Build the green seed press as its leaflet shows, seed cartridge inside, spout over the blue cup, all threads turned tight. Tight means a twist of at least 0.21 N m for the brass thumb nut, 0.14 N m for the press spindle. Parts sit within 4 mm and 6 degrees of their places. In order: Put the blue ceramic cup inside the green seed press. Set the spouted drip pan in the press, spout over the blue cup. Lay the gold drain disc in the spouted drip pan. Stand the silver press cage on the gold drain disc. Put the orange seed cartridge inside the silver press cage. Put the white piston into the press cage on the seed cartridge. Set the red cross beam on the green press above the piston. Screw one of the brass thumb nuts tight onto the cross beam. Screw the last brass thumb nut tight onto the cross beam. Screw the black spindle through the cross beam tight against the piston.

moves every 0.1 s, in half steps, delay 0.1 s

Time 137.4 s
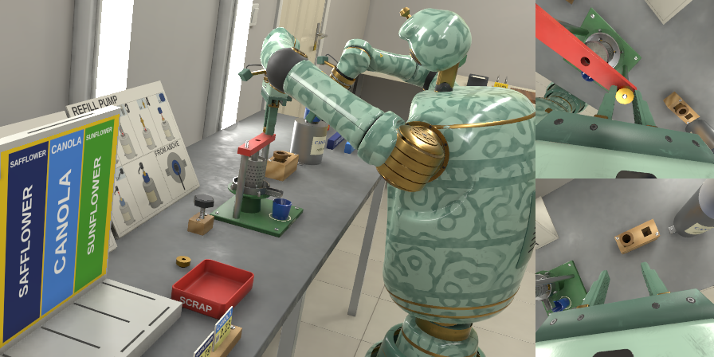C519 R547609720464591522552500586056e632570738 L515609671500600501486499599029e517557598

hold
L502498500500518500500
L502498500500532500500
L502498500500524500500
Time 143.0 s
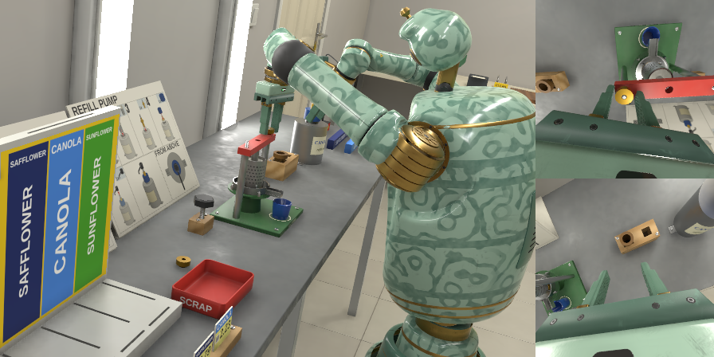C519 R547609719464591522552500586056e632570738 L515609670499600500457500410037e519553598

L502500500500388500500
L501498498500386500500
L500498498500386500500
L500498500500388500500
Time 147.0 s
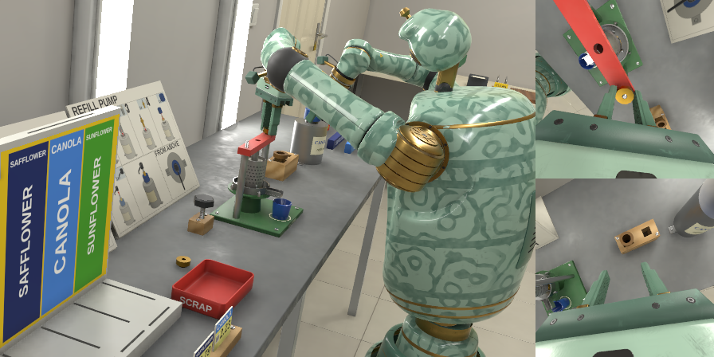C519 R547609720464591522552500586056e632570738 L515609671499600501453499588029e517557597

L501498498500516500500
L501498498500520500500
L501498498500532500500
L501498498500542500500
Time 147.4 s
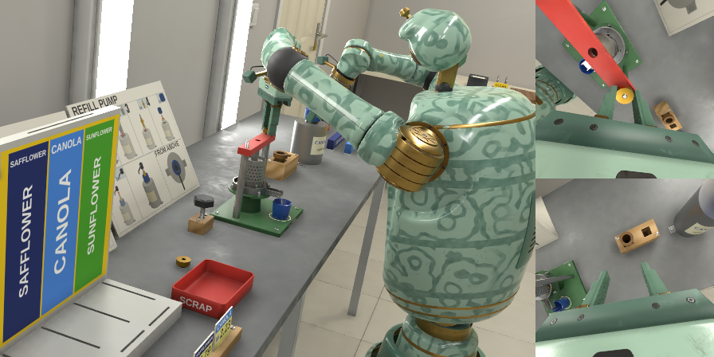C519 R547609720464591522552500586056e632570738 L515609671499600501467499594027e517557597

L501498498500550500500
L501498498500492500500
hold
hold
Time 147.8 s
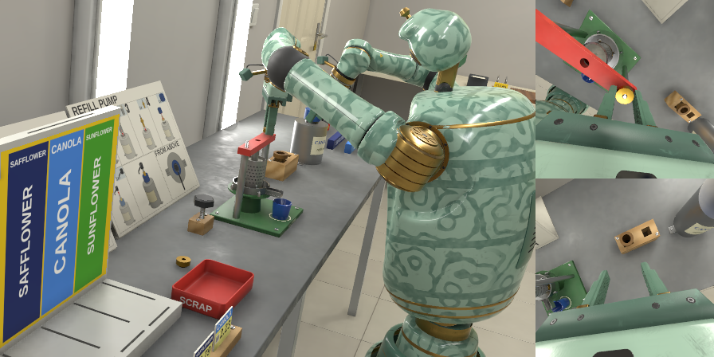C519 R547609720464591522552500586056e632570738 L515609671499600501476499597028e518557597

hold
hold
L500498498500506500500
L500498498500512500500
hold
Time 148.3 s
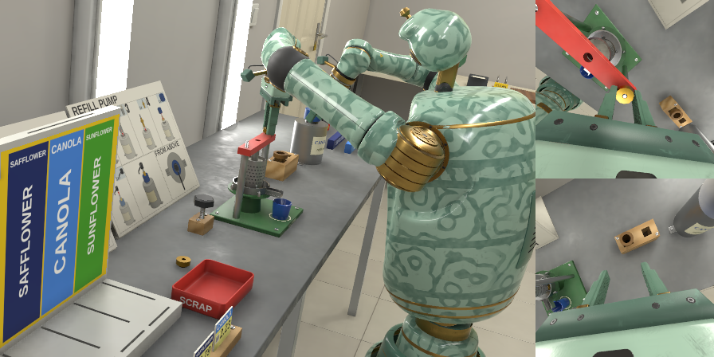C519 R547609720464591522552500586056e632570738 L515609671499600501476499597028e518557597

hold
L501498498500510500500
L501498498500518500500
hold
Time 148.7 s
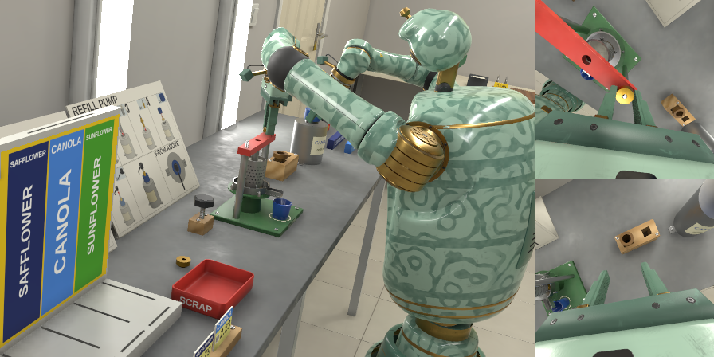C519 R547609720464591522552500586056e632570738 L515609671499600501482499598028e518556597

L501498498500506500500
hold
hold
L502498500500510500500
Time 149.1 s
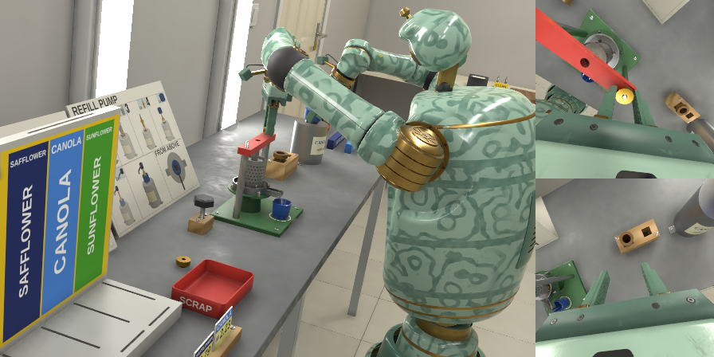C519 R547609720464591522552500586056e632570738 L515609671499600501486499599028e518556597

L502498500500516500500
L501498498500512500500
L501500498500506500500
hold
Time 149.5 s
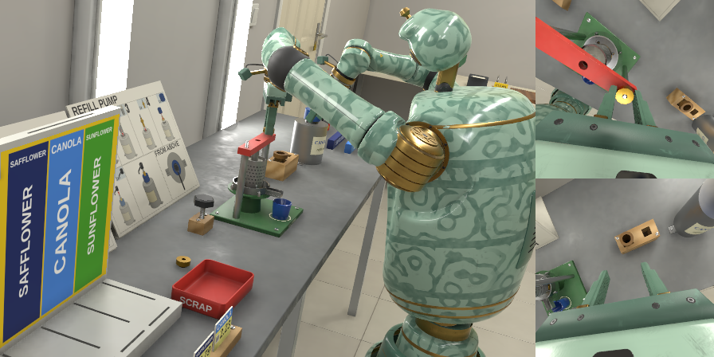C519 R547609720464591522552500586056e632570738 L515609671499600501493499600029e518556597

hold
L501500498500518500500
L502500500500530500500
L501498498500524500500
hold
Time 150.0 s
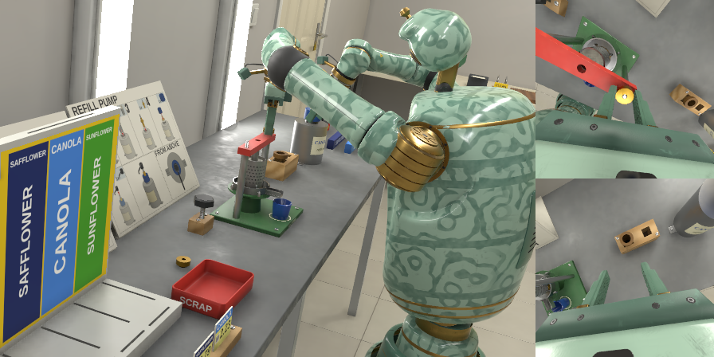C519 R547609719464591522552500586056e632570738 L515609671499600501506499600029e518556597

hold
hold
L501498498500506500500
L501498498500514500500
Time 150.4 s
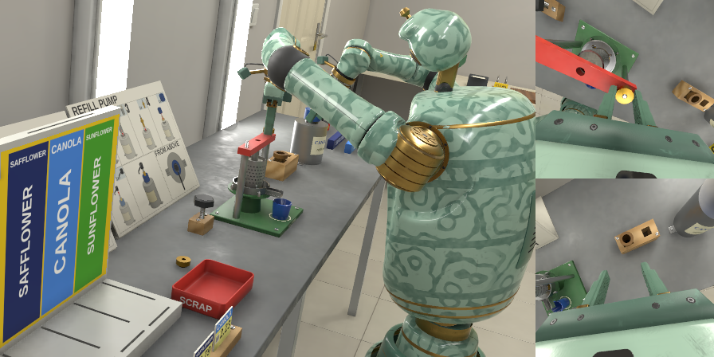C519 R547609720464591522552500586056e632570738 L515609671500600501509499600029e518556597

L501498498500530500500
L501498498500546500500
L501498498500552500500
L502498500500552500500
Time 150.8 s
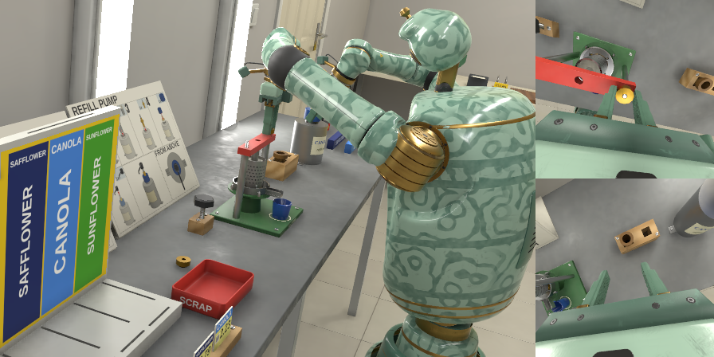C519 R547609720464591522552500586056e632570738 L515609671500600501537499593028e518556597

L500498500500550500500
L500498500500550500500
L502498500500554500500
L501500498502552500500
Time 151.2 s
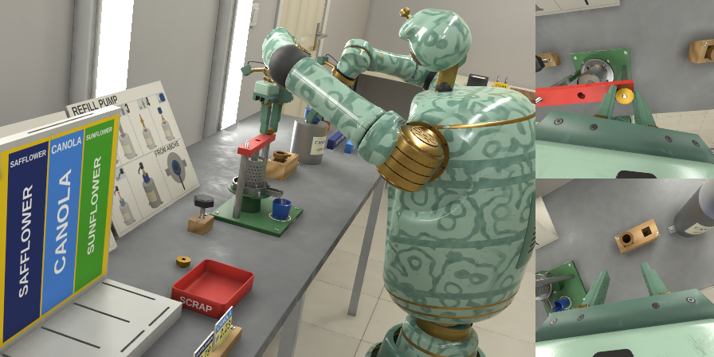C519 R547609719464591522552500586056e632570738 L515609671500600501569500573030e518555598

L501500498502540500500
L502500500500526500500
L500498500500518500500
L500498500500516500500
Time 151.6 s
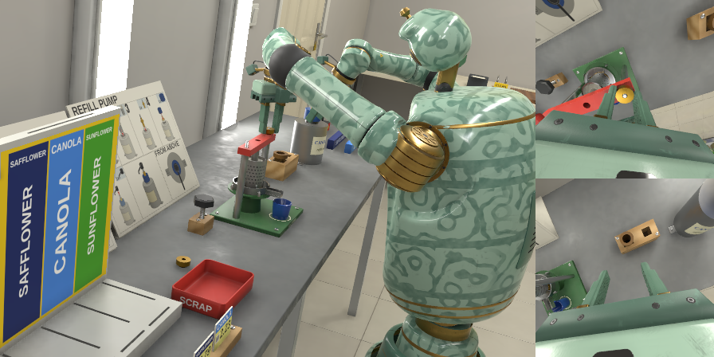C519 R547609719464591522552500586056e632570738 L515609671500600501583500555029e518555597

L502498500500516500500
L502498500500520500500
L502498500500532500500
L502498500500544500500
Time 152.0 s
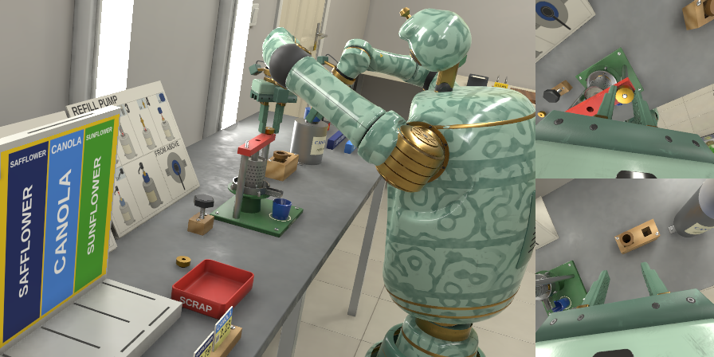C519 R547609719464591522552500586056e632570738 L515609671500600501592500540028e519555598

L502500500502550500500
L502500500502550500500
L502500500500552500500
L502498500500552500500
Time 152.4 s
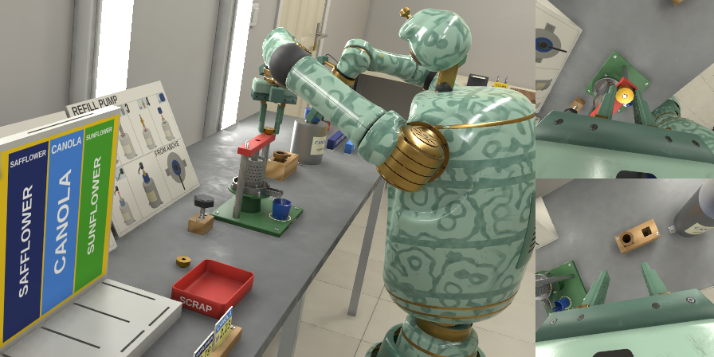C519 R547609719464591522552500586056e632570738 L515609671500600501600500505029e519555598

L502498500500554500500
L504498499500554500500
L504498499500552500500
L504498499500552498500
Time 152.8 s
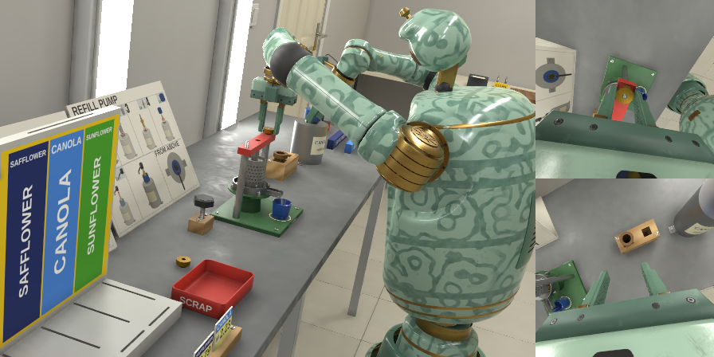C519 R547609719464591522552500586056e632570738 L515609671499600501594501466029e519554598

L504498499500550498500
L503500497500550500500
L503500497500552500500
L503498497500552498500
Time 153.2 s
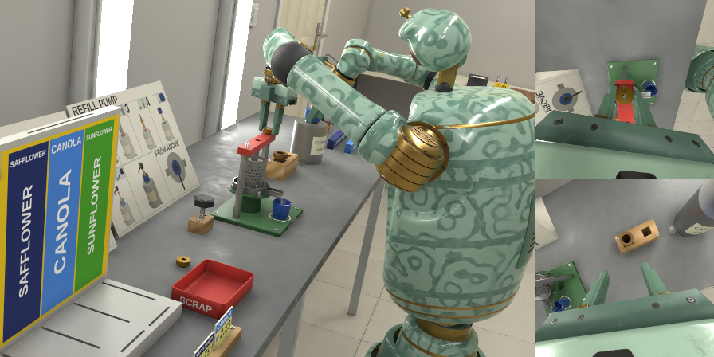C519 R547609719464591522552500586056e632570738 L515609671499600501575501434029e519554598

L503498497500554498500
L503498497500552500500
L503498497500552500500
L503498497500552498500
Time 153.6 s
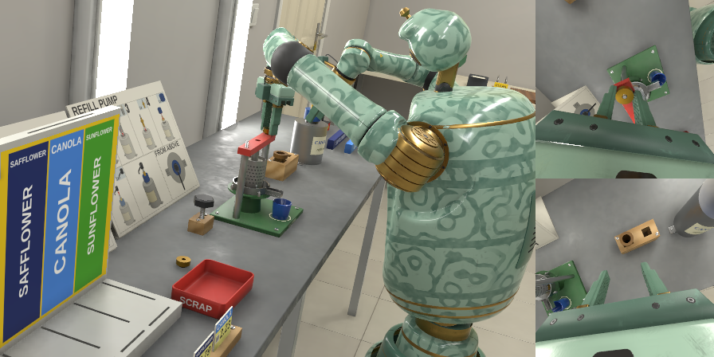C519 R547609720464591522552500586056e632570738 L515609671499600501544501410029e519554598

L501498498500552498500
L501498496500550500500
L501498496500552500500
L501498498498550500500
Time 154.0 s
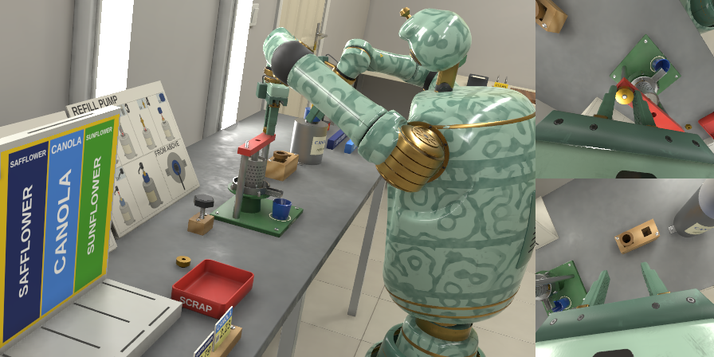C519 R547609720464591522552500586056e632570738 L515609671500600501508501400029e519553598

L501498498498540500500
L501498498500526500500
L501498498500518500500
L501498498500518500500
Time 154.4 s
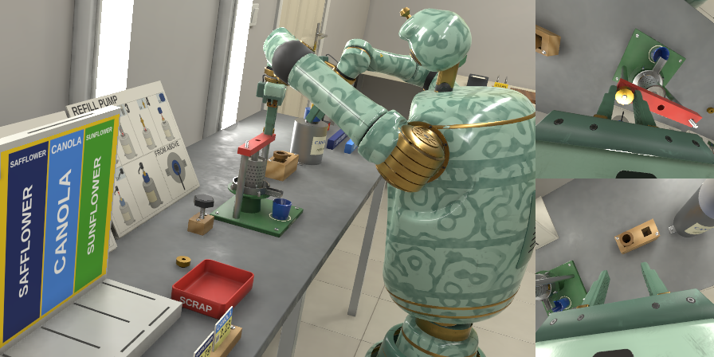C519 R547609720464591522552500586056e632570738 L515609671499600500486500401029e520553598

L501498498500518500500
L500498498500520500500
L500498498500532500500
L501500498500544500500
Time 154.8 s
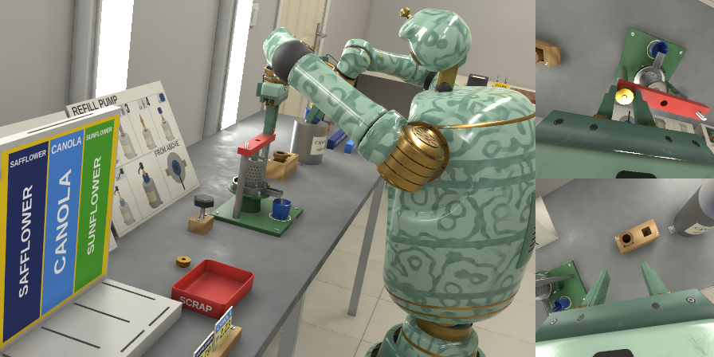C519 R547609719464591522552500586056e632570738 L515609671499600500468500405029e519553598

L501500498500548500500
L500498498500546500500
L500498498500530500500
hold
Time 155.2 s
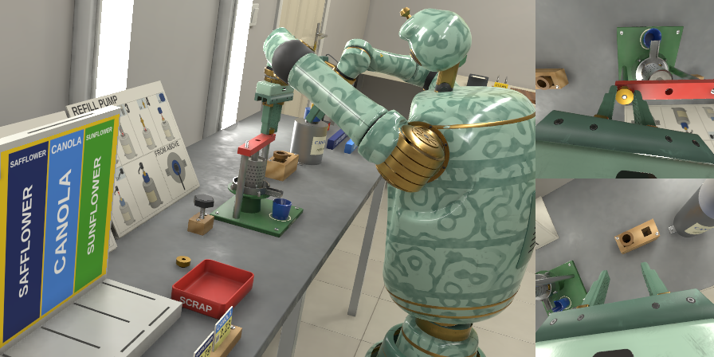C519 R547609720464591522552500586056e632570738 L515609670499600500442500419029e519553598

hold
L500500498500494500510
L500500500500478500508
L500500500500440500500
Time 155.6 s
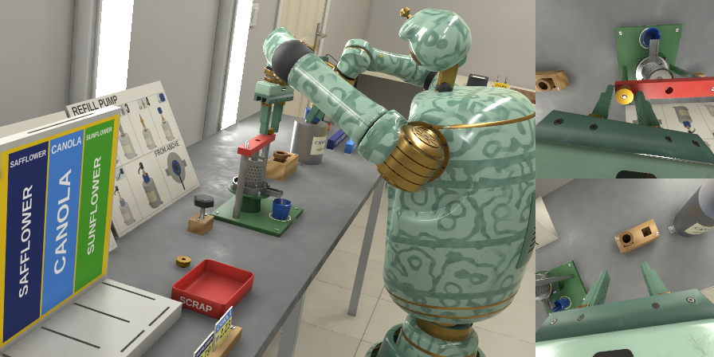C519 R547609719464591522552500586056e632570738 L515609670500600501448500415036e519553598

L502498500500406500500
L501498498500392500500
L500498498500388500500
L500500500500388500500
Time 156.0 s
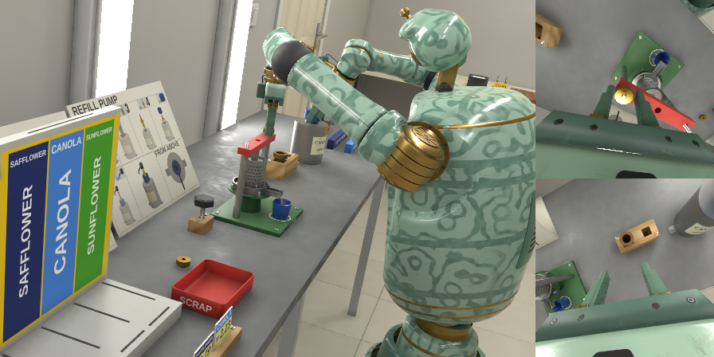C519 R547609719464591522552500586056e632570738 L515609670500600501521501402036e519553597

L502498500500390500500
L502498500498388500500
L502498500499388502500
L502500500500388502500
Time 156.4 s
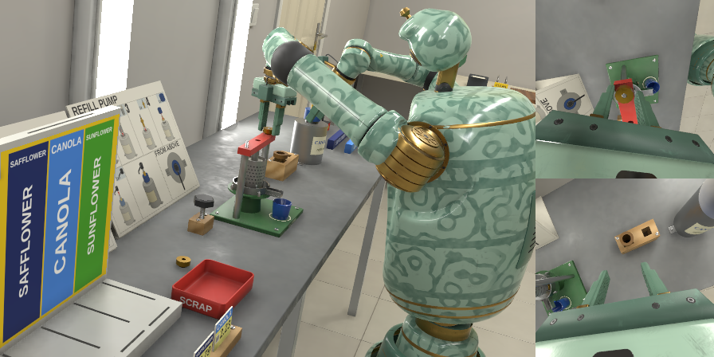C519 R547609719464591522552500586056e632570738 L515609670500600500586500450036e519554598

L500498500500392502500
L500498498500418500500
L502498500500446500500
L502500500500460500500e496510499
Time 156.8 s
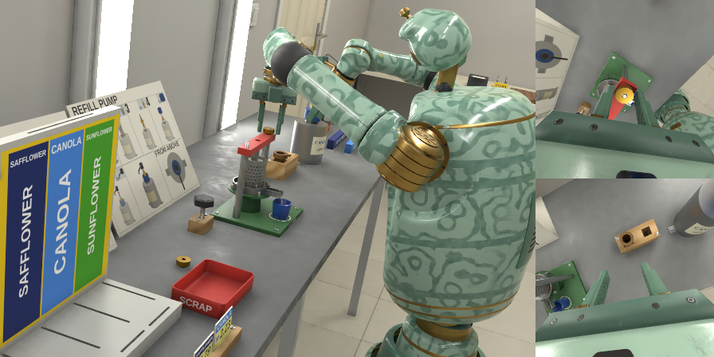C519 R547609719464591522552500586056e632570738 L515609671500600501600500510036e519554598

L502500500500464500500
L500500498500464500500
L500498498500458500500
L502498500500432500500
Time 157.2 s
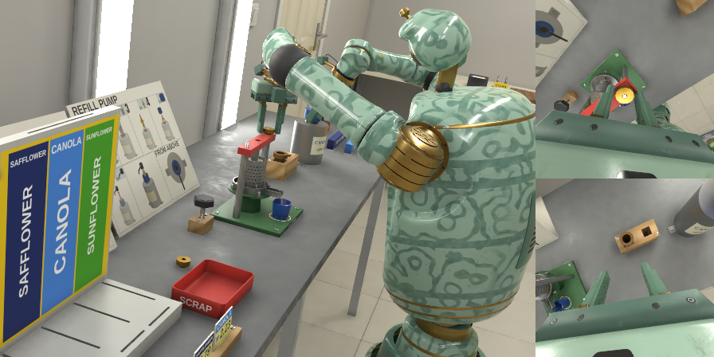C519 R547609719464591522552500586056e632570738 L515609670500600501593500538036e518555597

L502498500500404502500
L500500500500390502500
L500500498500388500500
L501498498500388500500
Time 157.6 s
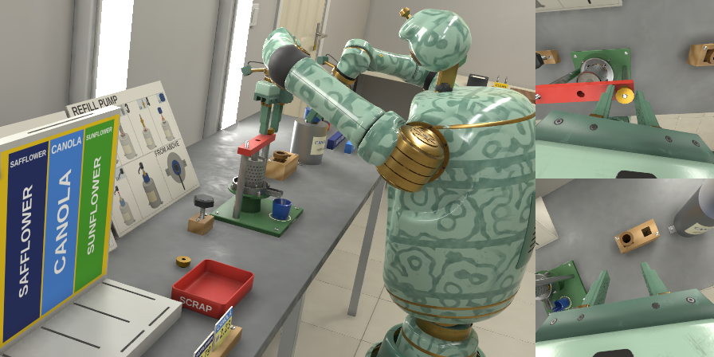C519 R547609719464591522552500586056e632570738 L515609670499600501540499592036e518556597

L502498500500388500500
L502498500500388500500
L500500500500388500500
L500500498498386500500
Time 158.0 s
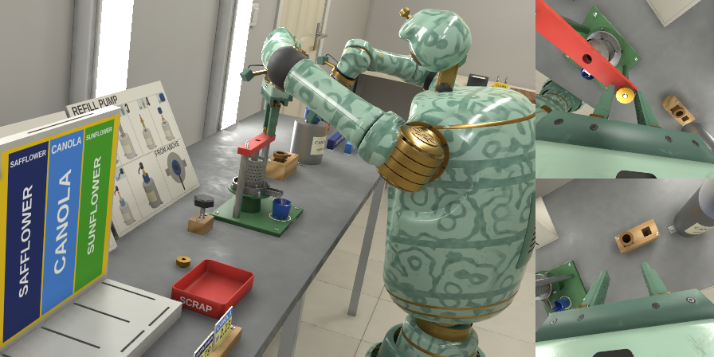C519 R547609719464591522552500586056e632570738 L515609671499600501458499591036e517557597

L501500498498396500500
L502498500500436500500
L502498500500476500500
L500498500500496500500
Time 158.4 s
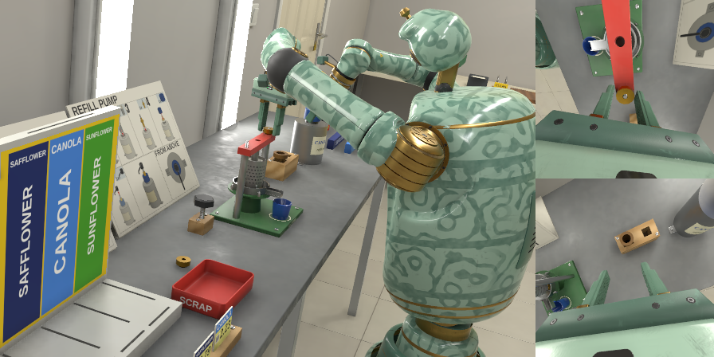C519 R547609719464591522552500586056e632570738 L515609670499600500420499560036e517557598

hold
L502498500500502500485
L502500500500506500500
L502500500500514500500
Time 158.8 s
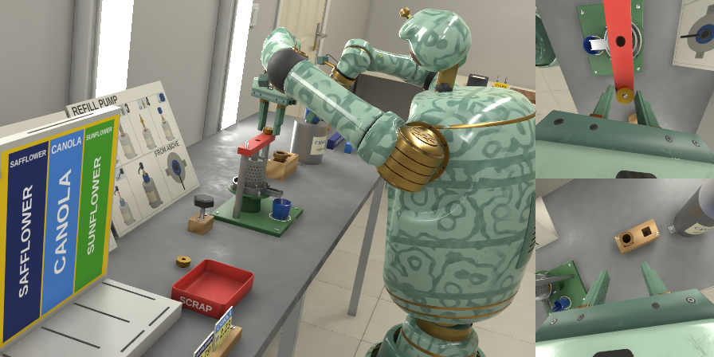C519 R547609719464591522552500586056e632570738 L515609671499600500420499561029e518557598

L501500498500530500500
L501500498502542500500
L502500500502538500500
L502500500500526500500
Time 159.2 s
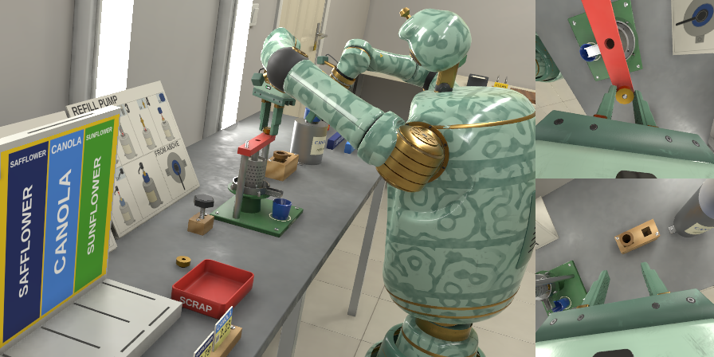C519 R547609719464591522552500586056e632570738 L515609671499600501437499578030e517557597

L501498498498520500500
L501498498500518500500
L502498500500516500500
L501498498500518500490
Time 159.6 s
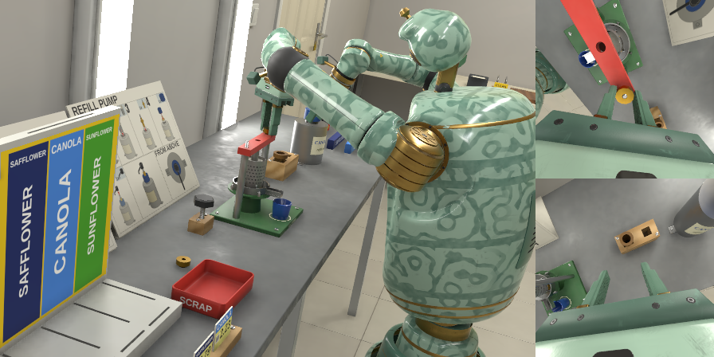C519 R547609719464591522552500586056e632570738 L515609671499600501448499586029e518557598

L501498498500532500500
L501498498500544500500
L502498500500550500500
L502500500500550500500
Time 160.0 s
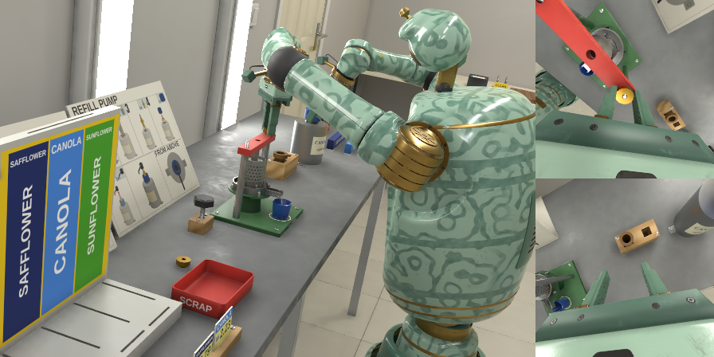C519 R547609720464591522552500586056e632570738 L515609671499600501475499597028e518556597

L501500498500552500500
L502498500500496500500
hold
hold
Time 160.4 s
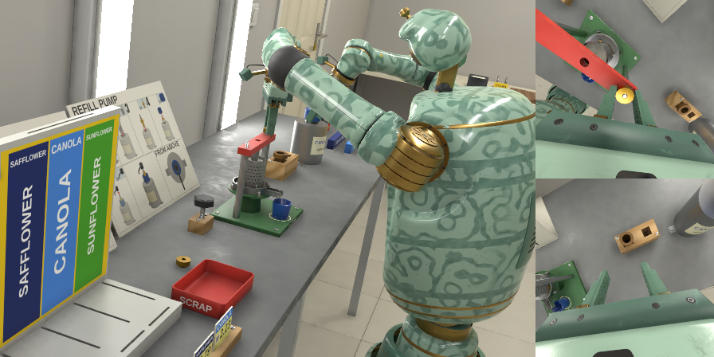C519 R547609719464591522552500586056e632570738 L515609671499600501482499598028e518556598

hold
hold
L500498498500506500500
L500498498500510500500
L500498500500510500500
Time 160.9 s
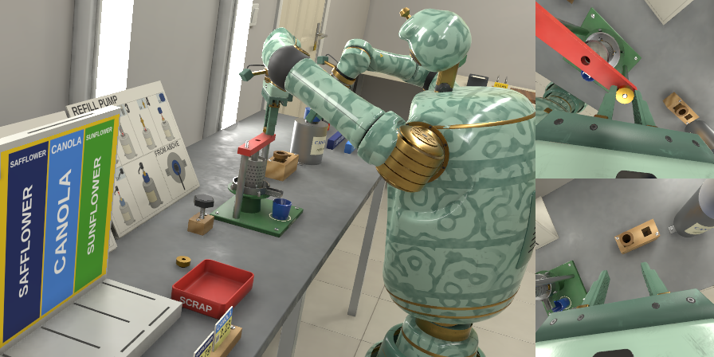C519 R547609720464591522552500586056e632570738 L515609671499600501485499599028e518556598

hold
hold
hold
L502498500500510500500
L502498500500516500500
